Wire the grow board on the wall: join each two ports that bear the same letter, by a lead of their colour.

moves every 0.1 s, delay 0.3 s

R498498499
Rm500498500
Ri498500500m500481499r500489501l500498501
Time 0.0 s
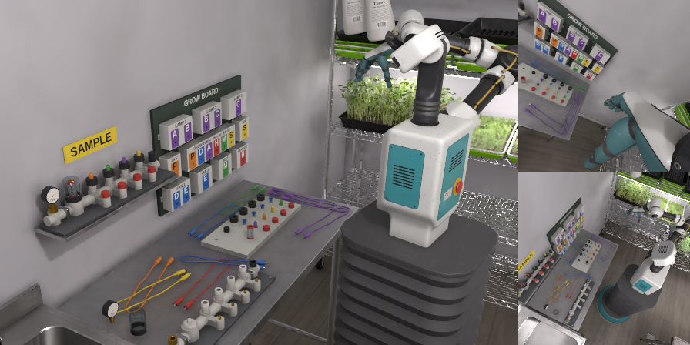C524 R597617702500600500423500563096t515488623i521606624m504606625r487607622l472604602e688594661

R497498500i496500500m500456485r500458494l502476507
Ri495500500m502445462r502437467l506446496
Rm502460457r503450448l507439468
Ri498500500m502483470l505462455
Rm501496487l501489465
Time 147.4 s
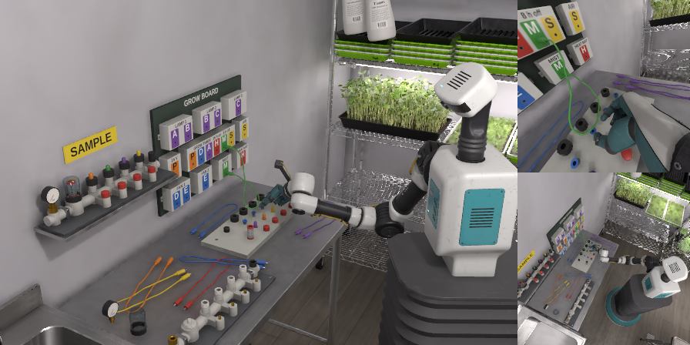C524 R506726693427568511523509597013t515527624i515567625m507544574r490540566l479539560e609720651

hold
R501496499i500499500
R500490499t500504499i500496499m500500498r500501499l500500499
R498483498500499500500t500500501i500499500m499500500r500501500l500501500
R494476494500495496500t500503499i500496499m500500499r500500499l500500499
R489474489501489492500t500499500i500501500m500500501r500500501l500500501
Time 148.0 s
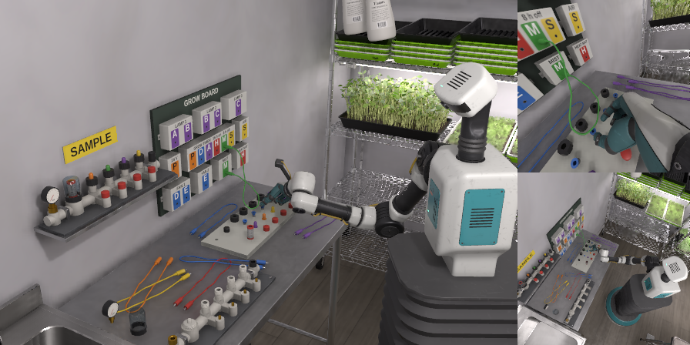C524 R506725693427568511523509597013t515527624i515566625m507544574r490540566l479539560e609720651

R482483481502482489500t500499500m500500501
R477496475502476487500
R474501471503473486500
R474501471504473488500
R477500472504474490500
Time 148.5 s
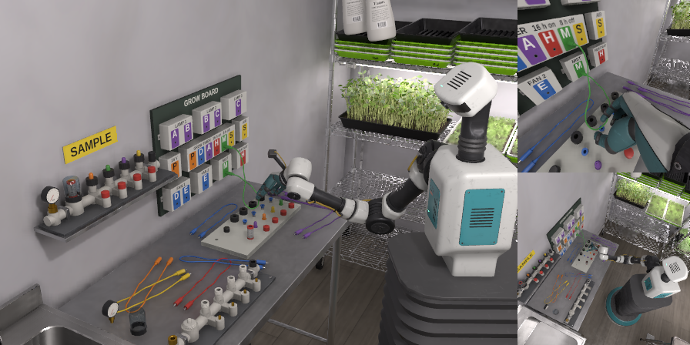C524 R500716687435576499505506600011t515528624i516565625m506544574r490540566l479539560e602717651

R482499475504478493500
R488498482503484496500
R493498489502490498500
R497497494501495499500
hold
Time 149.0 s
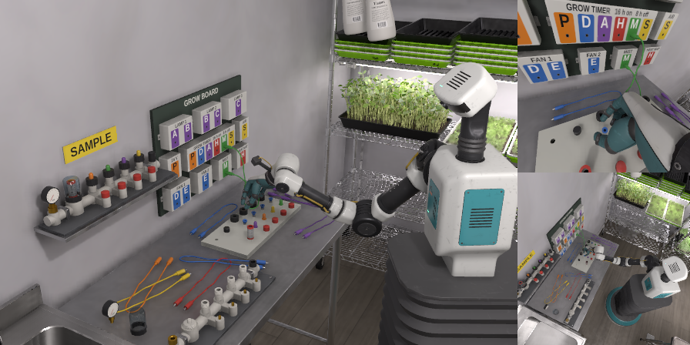C524 R489718672455587480463502593012t515528624i516565625m506544574r490541566l479539560e590716644

hold
hold
B504498500
B513493500
B524487499
B532482499
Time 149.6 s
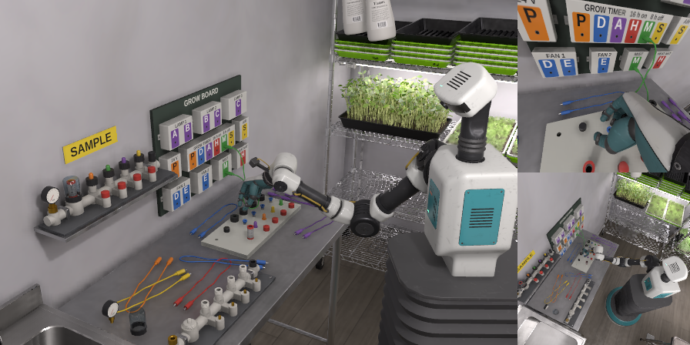C524 R488718670458588478457502590012t515528624i516565625m506544574r490541566l479539560e588715643

B536480499
B533482499
B524486499
B512493499
hold
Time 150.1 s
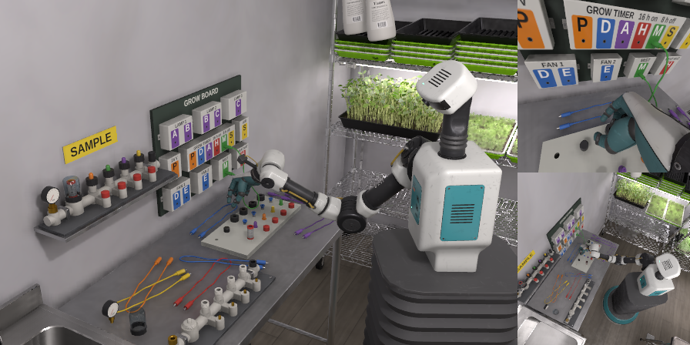C524 R476718678458588478457502590012t515528624i516565625m506544574r490541566l479539560e576715650

hold
hold
hold
hold
hold
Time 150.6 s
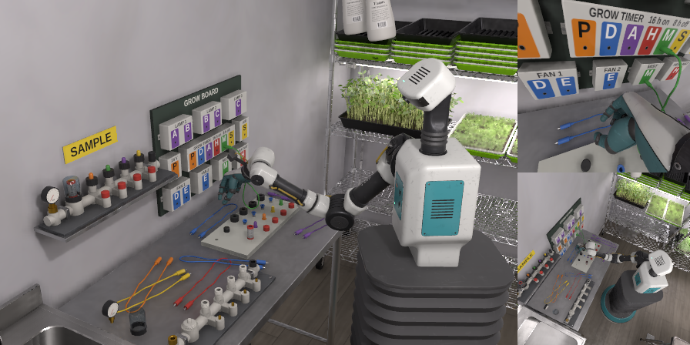C524 R470717681457588478457501590012t515528624i516565625m506544574r490541566l479539560e570715654

hold
hold
hold
hold
R498500499501498499500
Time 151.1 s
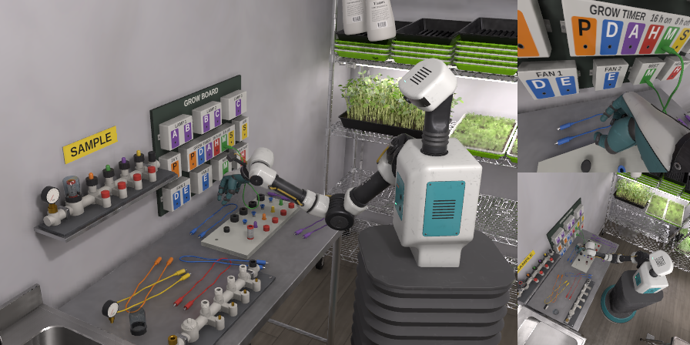C524 R469718682458588478457502590012t515528624i516565625m506544574r490541566l479539560e570715654

R496502498501495498500
R492505497502490496500
R488507496504485495500
R484510495505480494500
R482512494506477493500
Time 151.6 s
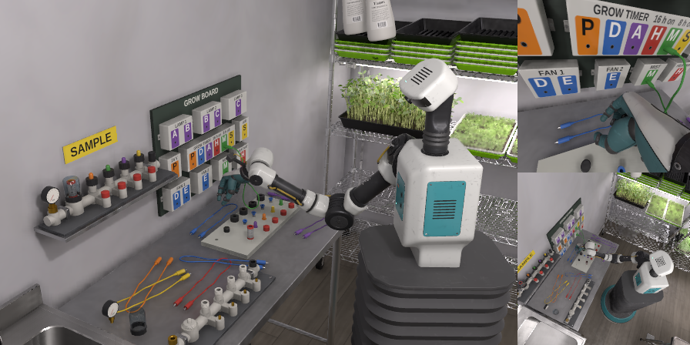C524 R469719682460589478454502589012t515528624i516565625m506544574r490541566l479539560e569715654

R481511493506475494500
R482510493506475496500
R485507493505478498500
R488505494505482499500
R492502495504487499500
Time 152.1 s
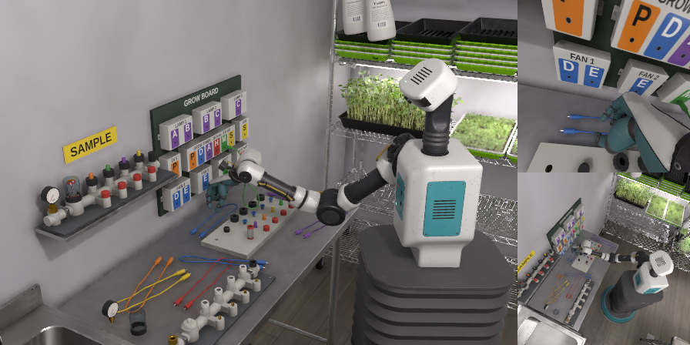C524 R461725679479594474426502567012t515528624i516565625m506544574r490541566l479539560e561709653

R495501496502492500500
hold
R500498499500499500500
hold
hold
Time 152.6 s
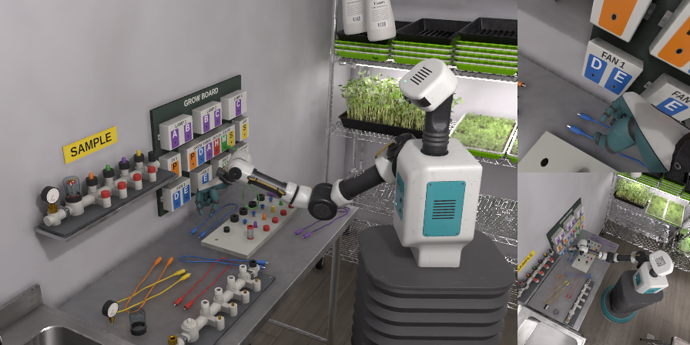C524 R455729677489597476410500543012t515528624i516565625m506544574r490541566l479539560e555704652

R501501497
R501503493
R500507487
R498510483
R497514481
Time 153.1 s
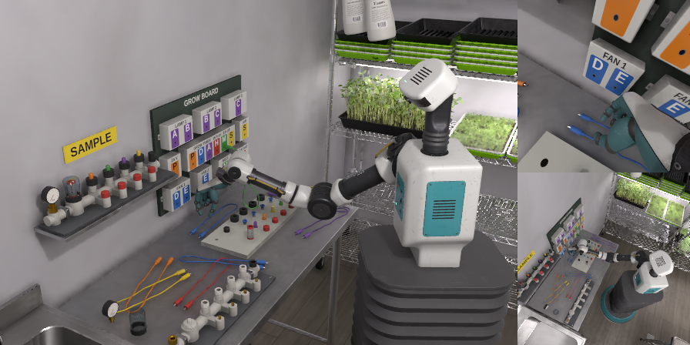C524 R454729677489597476409500542012t515528624i516565625m506544574r490541566l479539560e555704652

R498516482
R499519486
R500519492
R500515496500501500500
R501508498
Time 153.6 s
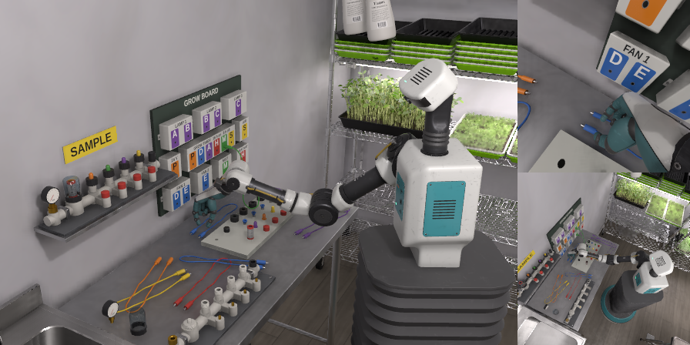C524 R453736669490597476409500542012t515528624i516565625m506544574r490541566l479539560e555707646

R501503499
hold
hold
R501500499
R501498499t500505500i500497500
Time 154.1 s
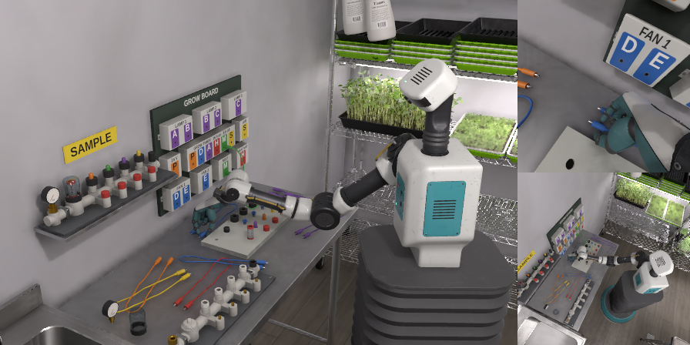C524 R453742667489597476410500543012t515528624i516565625m506544574r490541566l479539560e556709644

hold
Ri500497500
Rt500504500i500497500
Rt500504500i500497500
Rt499504500i500496500
Rt499504500i500496500
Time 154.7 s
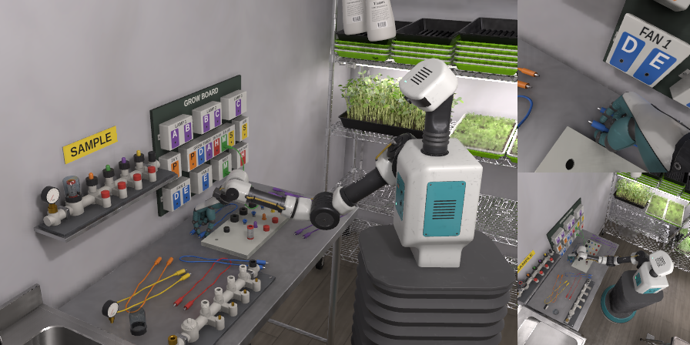C524 R453742667490597476410501543007t516531624i516563625m506544574r490541566l479539560e556709644

Rt499500500i499500500
Rt500507498i501494498m500500499r500500499l500500499
Rt501513495i502488495m500500497r500500497l501500497
Rt502517494i503484494
R501496499m500500497r500500497l501501497
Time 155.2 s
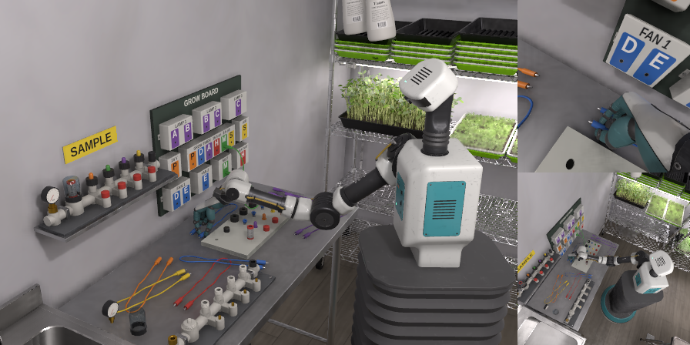C524 R453742667489597476410501543002t515535625i516560626m506544574r490541566l479539560e556709644

R501493499m500500497r500500497l501500497
R501491499m500500497r500500497l500500498
R501492499m500500497r500500497l500500498
R501494499
Rm500500497r500501497l500501498
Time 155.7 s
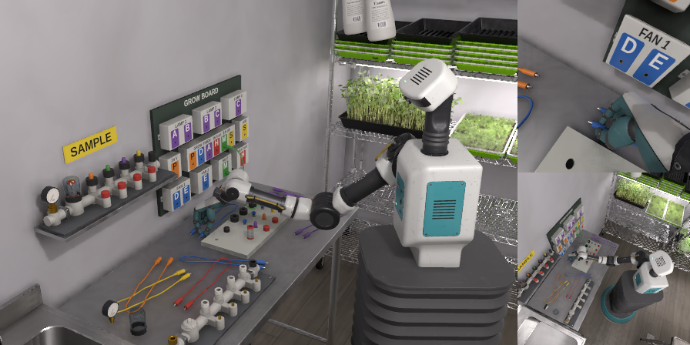C524 R453742667489597476410501543000t516536624i516558625m506544570r490540562l479540556e556709644

hold
Rt502516494m500500497l500501498
R501498498m500500497r499501498
R498498492
R494498484
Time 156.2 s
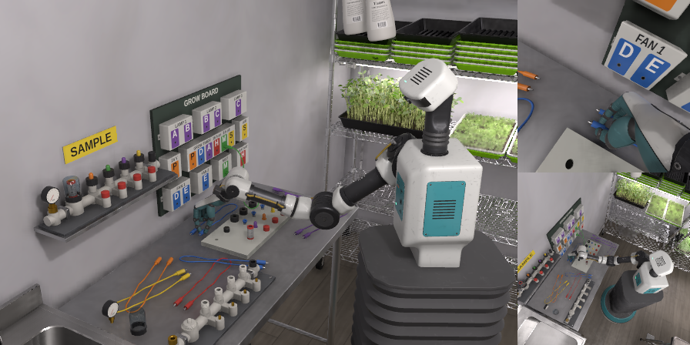C524 R453740667489597476410501543000t516536624i517558625m506544566r490541558l479540553e556708644

R490498475500499501500
R487498468501498500500
R487498464501498500500
R487498465500497500500
R492503475500497500500
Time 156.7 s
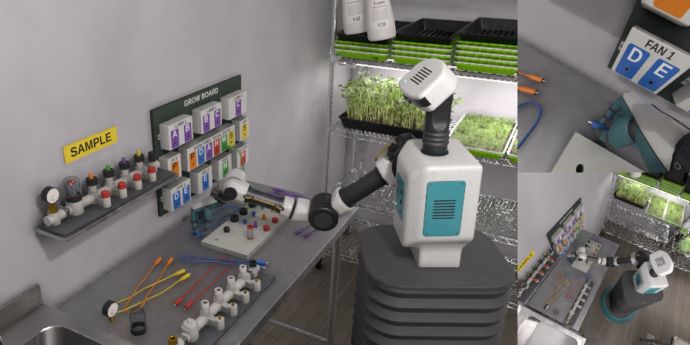C524 R450740661489596476409500542000t516537624i516558625m507544563r490542556l478541552e554708640

R496506486500498500500t501512496i501489496m500501500r500501499l500501499
R500505494t500504499i500496499r500501500l500501500
Rt500499500i500501500m500499500r500499500l500500501
Rt500497500i500503500m500499500r500499500l500499501
Rt500495500i500505500
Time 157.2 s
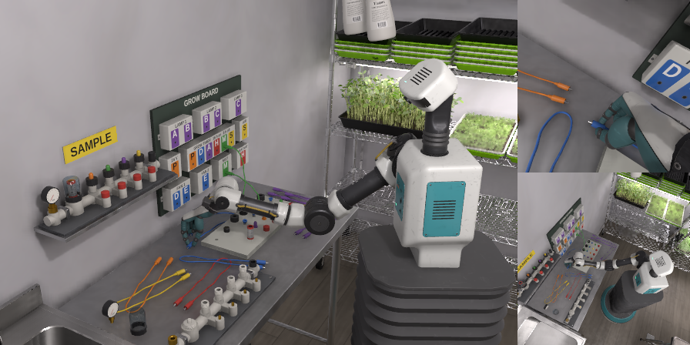C524 R445742647491597476408501538000t516537624i516558625m507544563r490542556l478541551e550706631

Rt500491500i500508500m500501504r500500503l500500502
Rt500493500i499505500m500500504r500499504l501498505
Ri499503500m500499508r500499507l501499504
R501497499m500498505l500500503
R501492499m500498504r500500504l500500502
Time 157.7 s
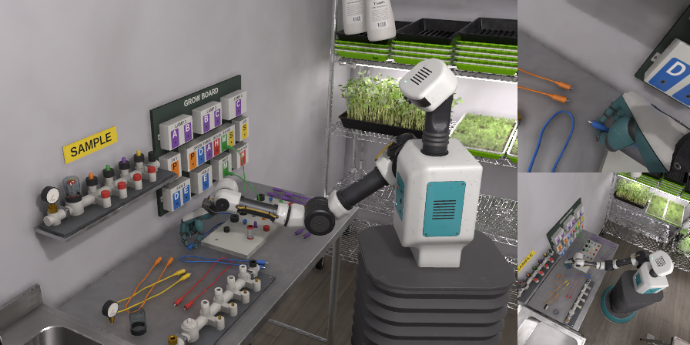C524 R445742647491597476408500538009t515530624i516564625m507544564r490541557l478541552e550706631

R501485499m500500502
R501475499r500500502l501500501
R501468499m500501502l501500501
R501468500
R501475500
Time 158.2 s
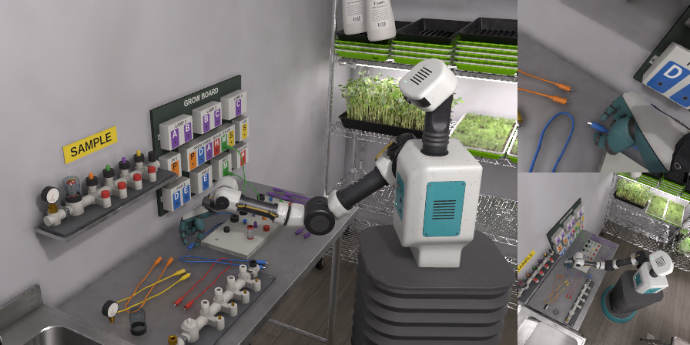C524 R445740647490597476408500538013t515526624i515567625m507542572r490540565l478540558e549706631

R501485499m499501501l500499501
hold
hold
hold
R501498499t500499501i500502501
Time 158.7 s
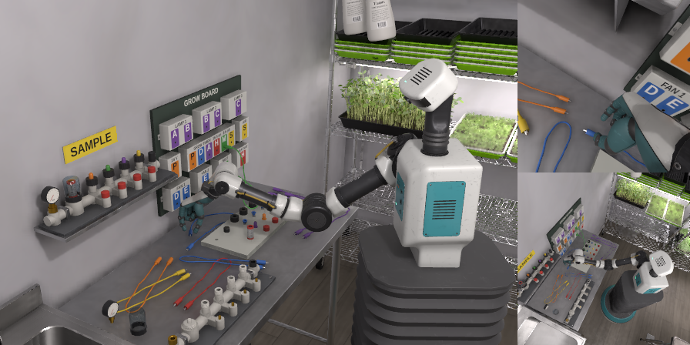C524 R445727647490597476408500538014t515526624i515567625m507543573r490540566l479539559e547703631

Rt499491502i499511502
Rt499478502i499524501
Rt500468499i500530498
Rt501471497i501526497
hold
hold
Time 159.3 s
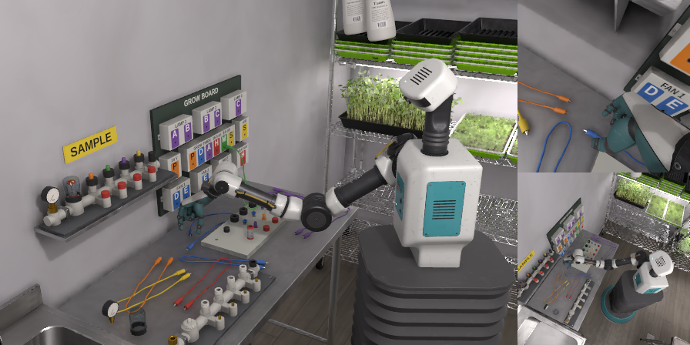C524 R445727647491597476408500538038t514511627i514585627m506543574r490540566l478539559e547703631

hold
hold
hold
R504499505498500501500t500515501i500484500
R508501511496500502500t500516501i500482498
R514503521493500504500t500514498i500485494
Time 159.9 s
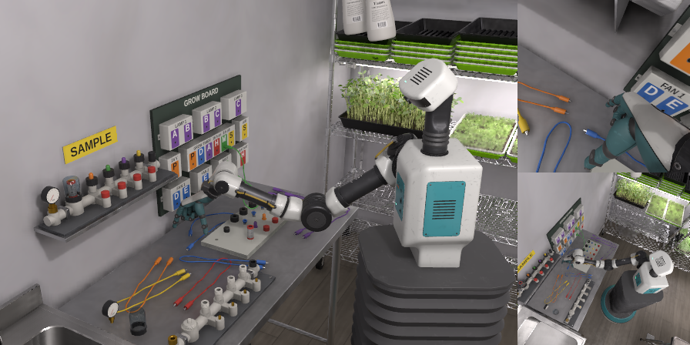C524 R445727647491597476408500538071t515488623i515605624m506543574r490540566l478539559e547703631

R517505528491499505500t500509492i501487483
R518507533490499505500t501511485i501489486
R515509532489500504500t501510485i501490491
R513510532489500504500t501511490i501490498
R511511531490500504500t500511496i500495500
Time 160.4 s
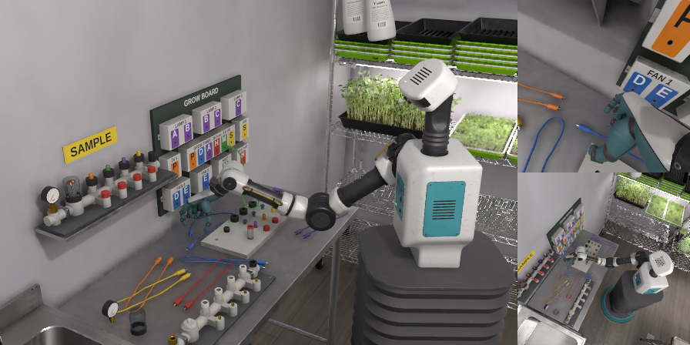C524 R449729655486594467407500538041t515506622i516582617m506543574r490540566l478539559e553707641

R508508525493500504500i500495500
R506506517495500503500t500501499i500499499
R503501508t500499500i500498500
Rt500499500
Rt500503500
